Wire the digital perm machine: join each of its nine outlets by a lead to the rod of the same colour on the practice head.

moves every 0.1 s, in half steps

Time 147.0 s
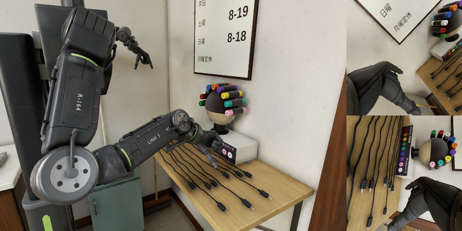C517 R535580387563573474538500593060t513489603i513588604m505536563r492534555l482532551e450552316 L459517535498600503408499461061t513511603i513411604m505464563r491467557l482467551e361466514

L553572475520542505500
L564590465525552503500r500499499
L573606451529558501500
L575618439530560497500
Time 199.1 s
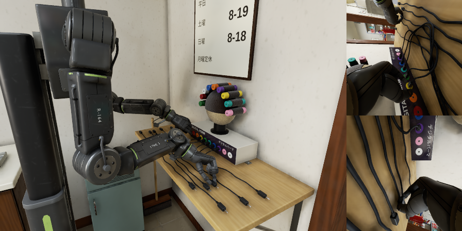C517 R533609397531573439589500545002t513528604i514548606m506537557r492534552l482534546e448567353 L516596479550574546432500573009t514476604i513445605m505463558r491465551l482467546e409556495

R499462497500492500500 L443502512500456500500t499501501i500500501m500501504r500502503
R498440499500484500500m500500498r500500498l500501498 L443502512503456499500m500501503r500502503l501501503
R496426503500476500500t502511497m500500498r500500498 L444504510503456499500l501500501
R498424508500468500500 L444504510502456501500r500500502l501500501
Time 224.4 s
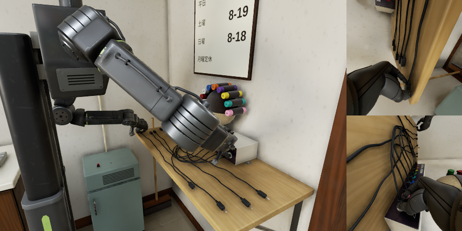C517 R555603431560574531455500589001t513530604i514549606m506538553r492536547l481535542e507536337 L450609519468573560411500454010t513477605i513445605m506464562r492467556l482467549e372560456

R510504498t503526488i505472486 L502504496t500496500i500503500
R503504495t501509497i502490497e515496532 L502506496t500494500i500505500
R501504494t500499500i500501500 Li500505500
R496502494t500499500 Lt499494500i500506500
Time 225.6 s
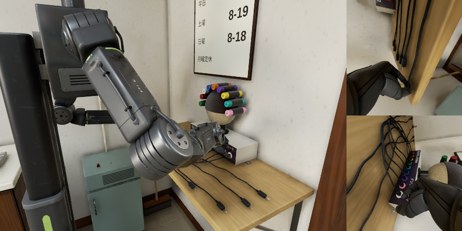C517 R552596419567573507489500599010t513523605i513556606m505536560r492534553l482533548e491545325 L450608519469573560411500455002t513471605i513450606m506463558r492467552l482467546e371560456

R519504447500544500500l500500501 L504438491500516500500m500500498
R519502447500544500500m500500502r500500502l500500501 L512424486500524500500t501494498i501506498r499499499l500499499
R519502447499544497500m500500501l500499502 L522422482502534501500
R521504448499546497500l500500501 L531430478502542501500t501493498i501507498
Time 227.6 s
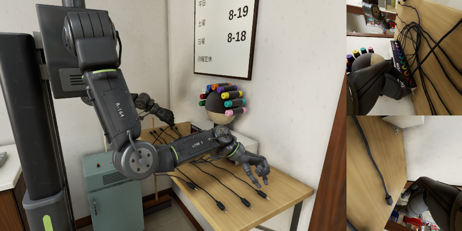C517 R570601381531573439589500545009t513524605i513556606m505536562r492534555l483533550e472563350 L498591494548573548430499571002t513471604i513450605m506462553r492464547l481465543e387548503

L562544464497546501500t503488496
R498504495500500500500 L564546465497546501500
L565546477497540501500
L561544490498532499500
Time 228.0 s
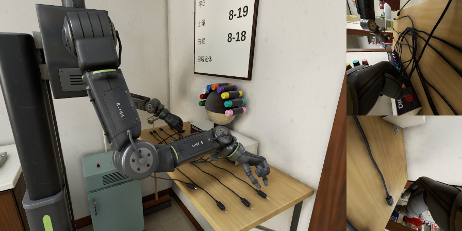C517 R570602381531573439589500545009t513524605i513556606m505536562r492534555l483533550e473563351 L510599490559574534450500587002t514471604i513450605m506462553r492464547l481465543e403544511

L549534500501522498500
L533522501505514498500
L516510495
Lt500490497i501509497
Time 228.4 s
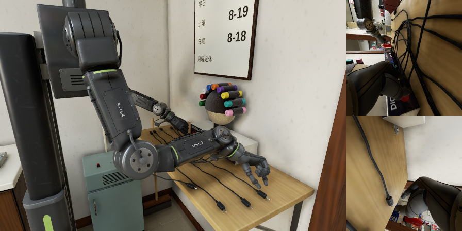C517 R570602381531573439589500545009t513524605i513556606m505536562r492534555l483533550e473563351 L517604493561574529456501590002t514471604i513450605m506462553r492464547l481465543e414538514

L497494479505506498500t500494498i501506498
L494494477t500495499i501505499m500500501r500500501l501500501
Lm500500502r500500502l501501502
Lm500500503r500501502
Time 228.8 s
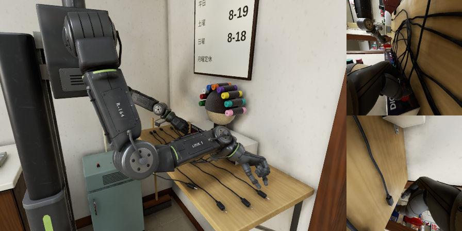C517 R570602381531573439589500545009t513524605i513556606m505536562r492534555l483533550e473563350 L517604493561574529456501590003t514471605i514450606m506463554r492464549l482466544e415537515

Li500506498
R497504496
R495512497 L493490474
R495522497 L495488475
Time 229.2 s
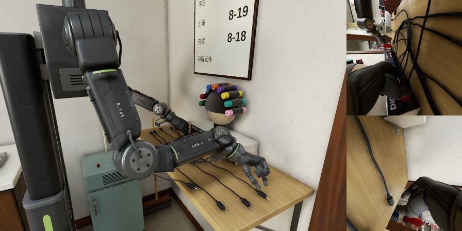C517 R570603381531573439589500545009t513524605i513556606m505536562r492534555l483533550e472563351 L517604493561574529456501590003t514472605i513450606m506463556r492465549l482466545e415537515

R495530497 L498488477
R495532497500498500500 L500490478
R495530497 L501492480
R496526496 L501492480508504497500
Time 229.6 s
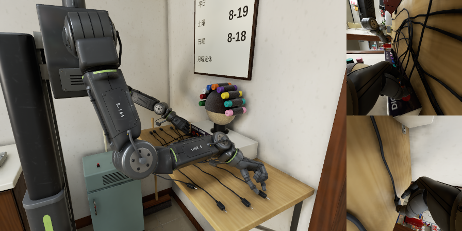C517 R570608382531573439589500546009t513524605i513556606m505536562r492534555l483533550e472563351 L518603493561574528456502590003t514472605i513450606m506462556r492465549l482466545e416537515

R497518496 L502492483
L502492483
L502492483
L501490485508506497500
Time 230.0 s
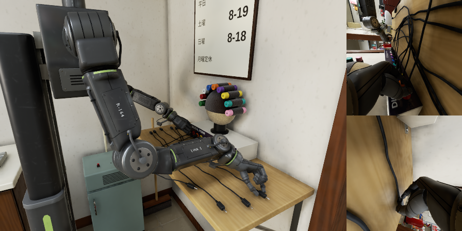C517 R570609382531573439589500546009t513524605i513556606m505536562r492534555l483533550e472563352 L520603494561574529456501590003t514472605i513450606m506462556r492465549l482466545e418536515

Lt500493498i501506498r500500501l500500501
Lt499492498i501507498
Lt498491497i501508497m500500499r500499499l500499500
Lt499490497i502509497m500500498l500499499
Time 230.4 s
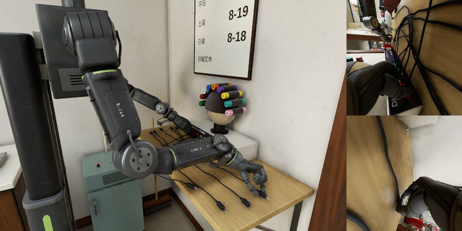C517 R570609382531573439589500546009t513524605i513556606m505536562r492534555l483533550e472563352 L520603495561574528457501590002t514471605i513450605m506462556r492465550l482466545e419535516

Lt499489496i502511496r500500498l500499498
L495490479t499486495i502515495r500500498
L497490483t501476489i504524488r500500499e516490504
L500488487t502469483i506531482
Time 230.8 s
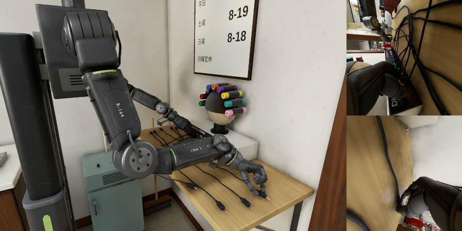C517 R570609382531573439589500546009t513524605i513556606m505536562r492534555l483533550e472563352 L520603495561574528457502590001t514470604i513451605m506462554r492465548l482465543e419535516

L504488488508504497500i507531482m500500499
L505488489507502499500t502469484r500499499
L506490492504500500500l500500499
L506490492502498501500
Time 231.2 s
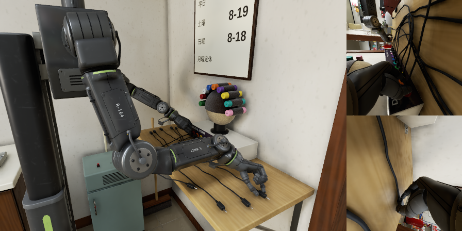C517 R569609382532573439589500546009t513524605i513556606m505536562r492534555l483533550e472563352 L522603496561574527458502591000t515469604i513451605m506462553r492464547l482465543e422533517

L507490495502496501500
L509490495500494500500
L509490495
hold
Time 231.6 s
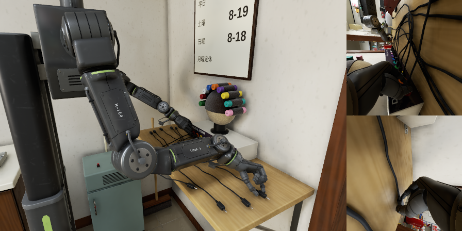C517 R569609381532573439589500546009t513524605i513556606m505536562r492534555l483533550e472563352 L522603496562574527458502591000t517469604i513451605m506462553r492464547l481465543e423532517

hold
hold
hold
L498492486502496501500t500483493i503517493
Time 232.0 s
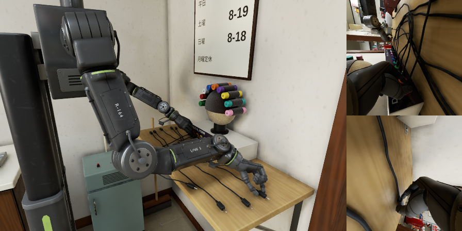C517 R569609382532573439589500546009t513524605i513556606m505536562r492534555l483533550e472563352 L522603496562574527458502591000t517469604i513450605m506462553r492464547l481465543e423532517

L493494479503498499500t499500500i500501500
L489494477504498500500t500501500i500499500
L486494475506500501500
L477494466
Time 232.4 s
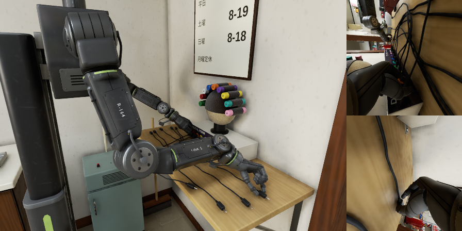C517 R570609382531573439589500546009t513524605i513556606m505536562r492534555l483533550e472563352 L522604496562574527458502591003t517471604i513448606m506462553r492464547l481465543e422533517

L465492458504500500500e493496505
L461492456e493494505
L466494461i500502499
L478494464
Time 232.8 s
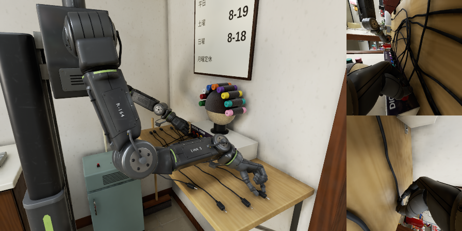C517 R569609382531573439589500546009t513524605i513556606m505536562r492534555l483533550e472563352 L517605494561574529456501590002t517471604i513450605m506463553r492464547l481465543e417536516

Lt499500500i500501500m500500502r500500501l500500501
L492492471t497501500m500501504r500500503l501502502
Lr500501504l500501504
R498502495 Lt497501500m499501506r500502506l501502504
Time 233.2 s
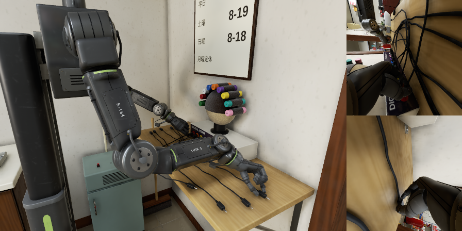C517 R570609382531573439589500546009t513524605i513556606m505536562r492534555l483533550e472563352 L517605493561574529457501590002t515471604i513450605m506464557r492464550l482466545e416536516

Ll500501504
Lm499500504r500500503l501501503
L492490471t499500500m500500502r500500502l500500502
hold
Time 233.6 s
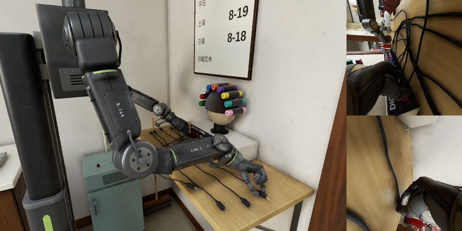C517 R570609382531573439589500546009t513524605i513556606m505536562r492534555l483533550e472563352 L517604493561574529457501590002t513471604i513450605m505464561r492465554l482467549e416536516

Ll500500501
Lm500499501r500501501
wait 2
Li500501500
L494492472t501490497i502510497m500500499r500500499
L495492473t500499500i500502500m500501500r499500500
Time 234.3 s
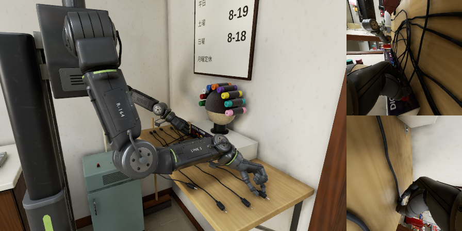C517 R570609382531573439589500546009t513524605i513556606m505536562r492534555l483533550e472563352 L517604493561574529457501590000t513469603i514453605m505463562r492466555l482468550e416536516

L497492474t500493498i501508498r500500499
L499490475t502479490i503521489m500500498r500500498l500499498
L503488477t505465479i508533477m500500497l501500498
L506488479i507532477r500500497l501500498
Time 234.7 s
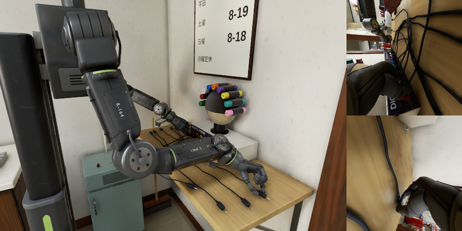C517 R569609382532573439589500546009t513524605i513556606m505536562r492534555l483533550e472563352 L518604494561574528456502590000t514467603i514455604m505464560r492466554l482467548e417535516

L508488479t504468481i506531479m500500497l501500498
L510488480t503470483i506529481r500500498
L513486482t503473485i505527483m500500497r500500498l500500498e539468511
L516486486t502475488i504525486m500500497r500500498l500500498e537474507
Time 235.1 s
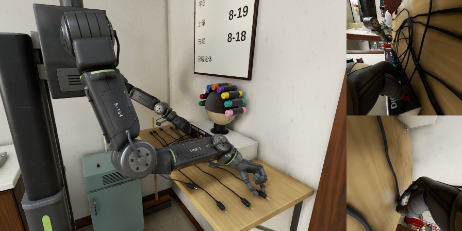C517 R569609381532573439589500546009t513524605i513556606m505536562r492534555l483533550e472563352 L519603494561574528457502590000t514467603i514454605m505463557r492467551l482467546e420534517

L517486488t502478490i504523488r500500498e531480504
L511488487t501480491i503521489m500500498r500500498l500499498
Lt501482493i503519491m500500498r500499498
Lt501483493i503518492
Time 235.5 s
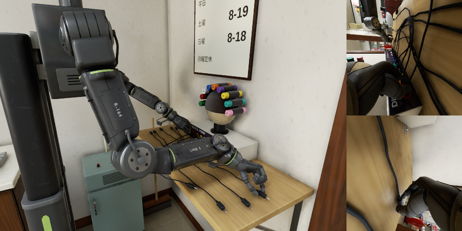C517 R569609381532573439589500546009t513524605i513556606m505536562r492534555l483533550e472563352 L520603494561575527458502591000t515467603i514454605m505463554r492466549l482466544e422532517

Lt500482493i503519491m500499498l500499499
Lr499499499
Rt500504500i500495500 L508488484
R501506498t500506500i500493500 L500490478t499488495i502512494m500500502r500500501l500500501
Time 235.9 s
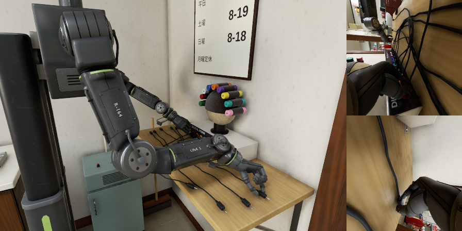C517 R569609381532573439589500546007t513525605i513554606m505536562r492534555l483533550e473563352 L520603494561575527457502590000t515467604i514454605m505462553r491465548l482465543e422532517

R501508498t500506500i501492500 L494492472t498500499i500500499m500500504r500499504l501501504e504494502
R501508498t500506499i501492499 L490494471t498508501i499492501m500502507r500501504l500501504
Rt501504498i501495498 L487492467t498510501i499490501m500501507l500501505
Rt502509497i501492497m500500499r500500499l500500499 L474478463503494499500t498510501i499490501r500502503
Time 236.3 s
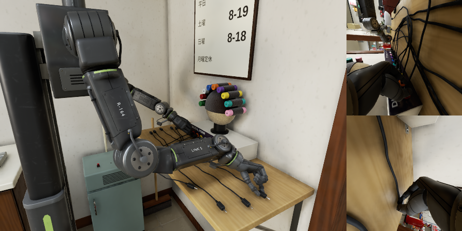C517 R570610382531573439589500546003t512527605i513549606m505536562r492534555l483533550e473563352 L520603494561574529457501590006t513475604i513447605m505464560r492466552l482467548e419534516

Rt503514495i502489495m500500497r500500497l500500498 L458462459499484502500t499505501i499493501l501501502
Rt503515496i502489496 L445458471502472501500t499501500i499499500m500500501r500500502l500500501
Rt503514496m500500497l501500498 L442464491503462499500t500499500i500501500m500500501
Ri502488496m500500497r500500498l501500498 L444480510503456499500r500500501l500500501
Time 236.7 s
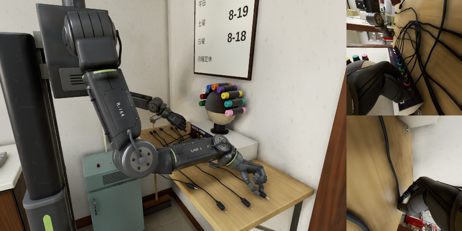C517 R570610382532573439589500546001t512529604i513549606m505536559r492534552l483533547e472563352 L511596493555574540441500581011t513477604i513444605m505464562r492467554l482467550e405543511

R498498495t502512496r500500498 L448492523503454499500r500500501
R496482494500496500500 L451500527502454501500
R492462494500490500500i502487495m500500497r500500498l500500498 L453502528502452501500
R483438494500482500500 L452502525502452501500
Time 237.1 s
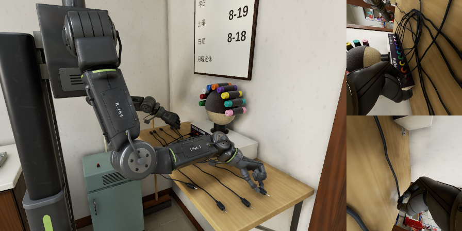C517 R569605382534573440587500549001t513529604i514549606m505537556r492533550l483533545e471563350 L502596499541574554421500561010t513477604i513444605m505464562r492467555l482467550e394551502

R475424497502476501500 L451502527503452499500
R462424508502466501500m500501498r500501498l500501499 L451502527503454499500
R451436523500460500500 L451502527500454500500
R442450532500456500500 L453502528502454501500
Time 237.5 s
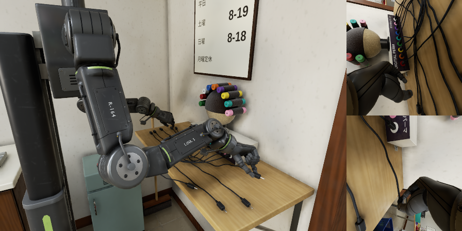C517 R563592385545573449575500566002t513528604i514549606m505538553r492534548l482534544e468562339 L493595505525574563407500536010t513477604i513444605m505464562r492467555l482467550e386556491

R439462537500456500500 L453502528502454501500
R438468539500456500500 L454504526502454501500
R438470539500456500500t503512496m500500499r499501499l500501499 L455504527502452501500
R438470539502456501500 L455502527502452501500
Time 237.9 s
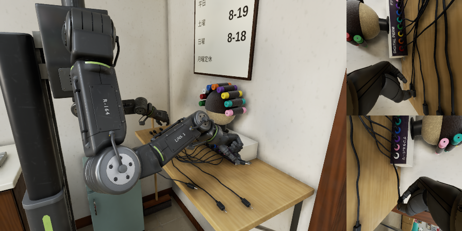C517 R552585393558573463554500584002t513528604i514549606m505538553r492535548l482535543e465558330 L484595512505573568400500508010t513477604i513444605m505464562r492467555l482467550e383560481

R440470540502456501500 L454502529502454501500
R440470540502456501500 L454502529500454500500
R439470537499456502500 L454504529500454500500
R439468537499456502500 L458508526502454501500
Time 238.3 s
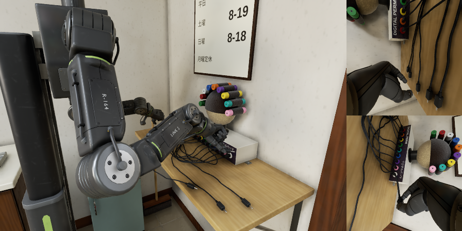C517 R542579402565573479530500596002t514528605i514549606m505538552r491535547l482535543e466554321 L476595518487574566402500480010t513477604i513444605m505464562r492467555l482467550e383562473

R439468541500456500500 L464516522502458501500
R439468555502458501500 L478530513502466501500
R439468570502458501500 L489540504500474500500
R439468586502460501500 L496532498500484500500
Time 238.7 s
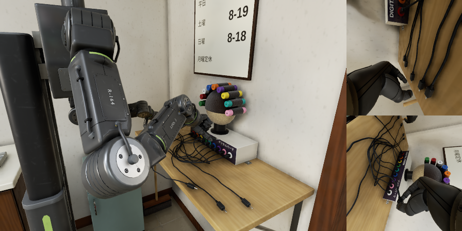C517 R531573414568573497504501600002t514528604i514549606m505538552r491535547l482535543e471550318 L471600521473573562408500460010t513477604i513444605m505464562r492467555l482467550e386564466

R441468596502464501500
R441468600502466501500 L500506496
R443466601502466501500
R443466601500466500500
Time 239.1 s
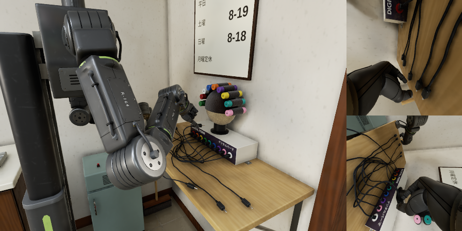C517 R521566433567573511483500599002t514528604i514549606m505538552r491535547l482535543e478554329 L471602521472573562409500459010t513477604i513444605m505464562r492467555l482467550e387565465

R447468603500466500500
R453470608502470501500
R465474612502472501500
R478478616502476501500
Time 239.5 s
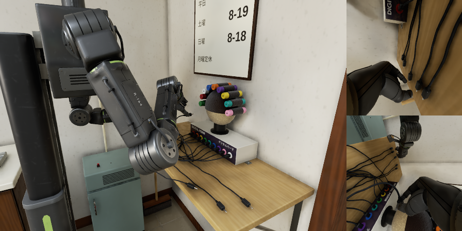C517 R513561453564573523465501594002t514528604i514549606m505538552r491535547l482535543e485557347 L472601521472573562409500459010t513477604i513444605m505464562r492467555l482467550e387565465

R491482618502480501500e536492656
R508486620502484501500e547474648
R524490614502486501500e555456637
R542496595e552450615
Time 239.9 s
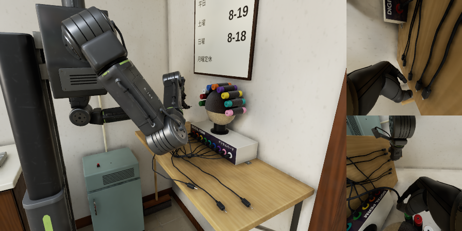C517 R515559475561573529456501590002t514528605i514549606m505538552r491535547l482535543e493554366 L472601521472573562409500459010t513477604i513444605m505464562r492467555l482467550e387565465

R554502571
R551506545
R539504528
R523504512t501513496r500501499
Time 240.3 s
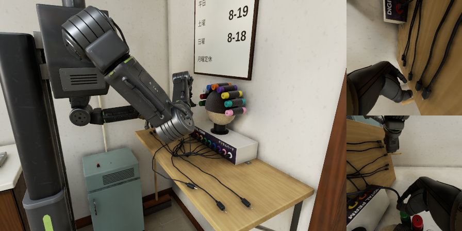C517 R523560484561574530455500590002t514528605i514549606m505538552r491535547l482535543e498549375 L472601521472573562409500459010t513477604i513444605m505464562r492467555l482467550e387565465

R510502503
hold
hold
R500500496
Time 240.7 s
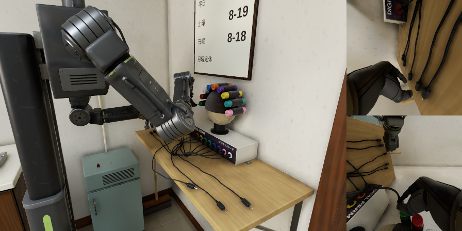C517 R524560484561573530456500590002t513528605i514549606m505538552r491536547l482535543e498549376 L472601521472573562409500459010t513477604i513444605m505464562r492467555l482467550e387565465

hold
hold
R499500497 L500502496
R499498497 L500504496
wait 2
R498500495
hold
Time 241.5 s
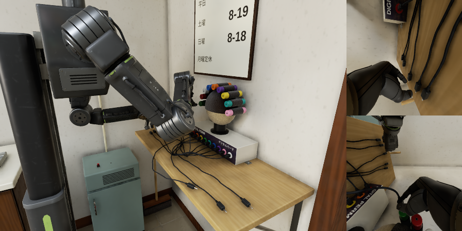C517 R524559484561573530456500590002t513528605i514549606m505538552r491536547l482535543e498548376 L472602521472573562409500459010t513477604i513444605m505464562r492467555l482467550e387565465

hold
R499502497 L496510498502498501500
R501502498 L496522500
R503502499 L496530500
R504502500 L496532498500498500500
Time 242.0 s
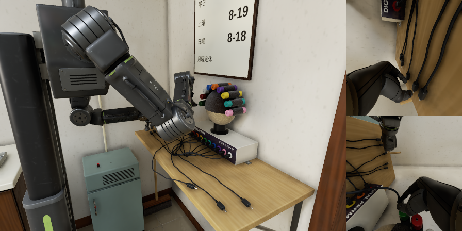C517 R524560485561573530456500590002t513528605i514549606m505538552r491536547l482535543e498548376 L471605521471573562409500458010t513477604i513444605m505464562r492467555l482467550e388565464

R506502501 L497530496
R507500499 L497526496
R507500499
R507500499 L498508495
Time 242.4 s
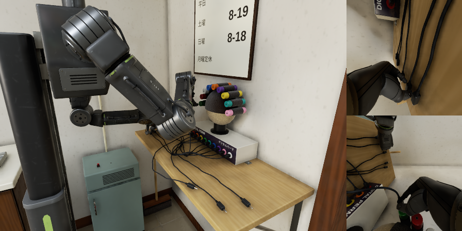C517 R526560486561573530456500590002t513528605i514549606m505538552r491536547l482535543e499548377 L471609522471573562410500457010t512476604i513444605m505464562r492467555l482467550e388565464

R509498500
R509498500
Ri501489496
hold
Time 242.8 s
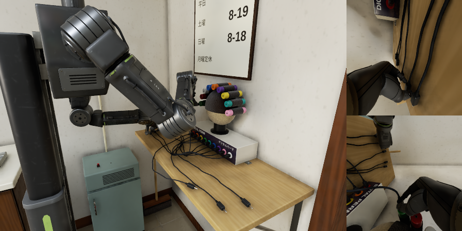C517 R527559486561573530456500590002t514528605i514549605m505538552r491536547l482535543e499547378 L471609521471573562410500457010t512476604i513444605m505464562r492467555l482467550e388565464

R502500496
hold
hold
R504500497t502521491i503481492m500500501r500500501
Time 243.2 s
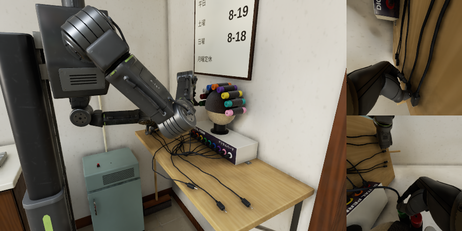C517 R527559486561573530456500590002t514528605i513549605m505538552r491536547l482535543e499547378 L471609521471573562410500457010t513477604i513444605m505464562r492467555l482467550e388565464

R508500497t504531484i506471484
R512500499t504533482i506469482
R513500500i503468481
R515500501t504531484r500501499
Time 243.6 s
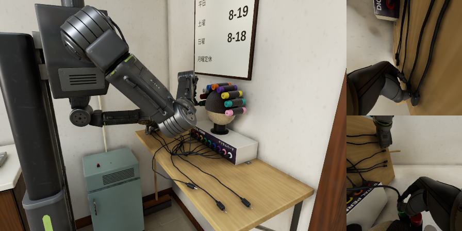C517 R528559487561574530455500589000t514530604i514549606m505538553r491536548l482535543e500546378 L471609521471573562410500457010t513476604i513444605m505464562r492467555l482467550e388565464

R519502503i506468481m500500499
R520504501
R520504501
hold
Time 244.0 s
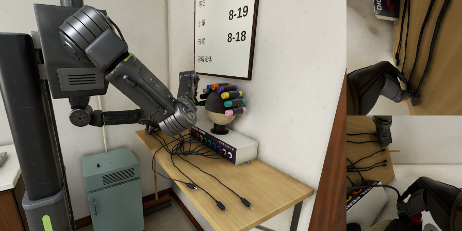C517 R529559487560574530455500589001t515530604i514549606m505538552r492536547l482535543e501545379 L471609521471573562410500457010t513477604i513444605m505464562r492467555l482467550e389565464

hold
hold
hold
R508502497t501524489i504475487 L504504497t500498500i500502500
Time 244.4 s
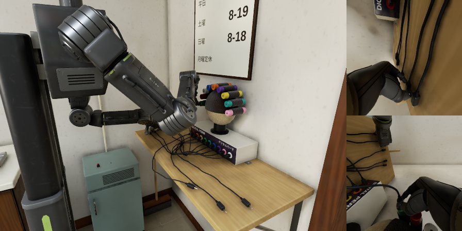C517 R530559487560574530455500589001t515530604i514549606m505538552r492536547l482535543e501545379 L471609521471573562410500457010t513477604i513444605m505464562r492467555l482467550e389565464

R503502495t500509497i501491497 L504506497t500495500i500505500
R500502496t500499500i500501500 L502506496
R495500491t500499500i500501500 Lt500495500i500505500
R477492480t500498500i500501500 Lt500496500i501505500
